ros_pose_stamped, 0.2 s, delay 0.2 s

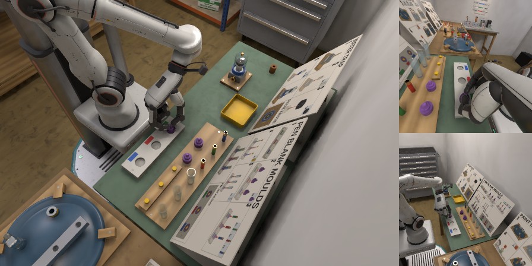R 341 11 38, 39 -17 -91, -42 -91 -1, 0, tips 25 52 154, 26 79 156, 9 64 89, -14 61 79, -31 60 72. Camera 674 -351 802, -27 45 -85, 81 58 6
pose: {position: {x: 0.3407, y: 0.0113, z: 0.0376}, orientation: {x: 0.953, y: -0.211, z: 0.212, w: 0.044}}
gripper: {position: 0.0000}
thumb: {thumb_x: 0.0249, thumb_y: 0.0520, thumb_z: 0.1541}
index: {index_x: 0.0260, index_y: 0.0788, index_z: 0.1563}
middle: {middle_x: 0.0092, middle_y: 0.0639, middle_z: 0.0885}
ring: {ring_x: -0.0145, ring_y: 0.0613, ring_z: 0.0790}
little: {little_x: -0.0313, little_y: 0.0596, little_z: 0.0720}

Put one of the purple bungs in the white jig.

pose: {position: {x: 0.3413, y: 0.0116, z: 0.0389}, orientation: {x: 0.953, y: -0.211, z: 0.212, w: 0.045}}
gripper: {position: 0.0046}
thumb: {thumb_x: 0.0248, thumb_y: 0.0460, thumb_z: 0.1542}
index: {index_x: 0.0249, index_y: 0.0844, index_z: 0.1564}
middle: {middle_x: 0.0092, middle_y: 0.0634, middle_z: 0.0900}
ring: {ring_x: -0.0150, ring_y: 0.0610, ring_z: 0.0792}
little: {little_x: -0.0309, little_y: 0.0590, little_z: 0.0731}
